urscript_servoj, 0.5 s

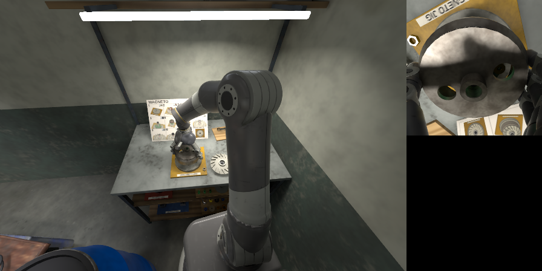R joints 9 22 25 112 -27 57 -47, 540 102 103, 0 0 -100, 59 80 0, 146, tips 0 -87 177, 30 76 178, 0 82 179, -30 76 178. Torso joints 630. Camera 20 137 752, 69 -18 -71, -25 -97 0
servoj([0.1580, 0.3836, 0.4317, 1.9524, -0.4731, 0.9902, -0.8133])
rq_move(10)
set_thumb([0.000, -0.087, 0.177])
set_index([0.030, 0.076, 0.178])
set_middle([0.000, 0.082, 0.179])
set_ring([-0.030, 0.076, 0.178])
set_torso([0.630])

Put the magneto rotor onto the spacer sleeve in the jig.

servoj([0.1537, 0.3926, 0.4277, 1.9643, -0.4733, 0.9634, -0.7979])
rq_move(35)
set_thumb([0.000, -0.050, 0.184])
set_index([0.030, 0.056, 0.180])
set_middle([0.000, 0.059, 0.182])
set_ring([-0.030, 0.056, 0.180])
